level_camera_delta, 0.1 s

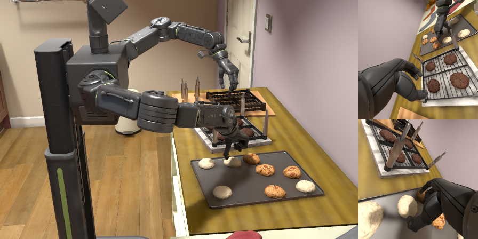R 179 647 1204, 0 100 0, 68 0 73, 43, tips 12 1 99, 12 77 100, 5 37 62, -8 34 56, -18 32 50. L 188 517 1529, 0 100 -3, -65 2 76, 33, tips 13 -17 104, 20 -62 105, 6 -62 105, -8 -33 56, -18 -32 50. Camera 1551, 0 39 92, 100 1 0

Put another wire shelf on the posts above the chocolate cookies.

R500500500500500500499t500500500i500500500m500500500r500500499l500500500 L519519564502491500500t500500500i500501500m500500500r500500499l501500499
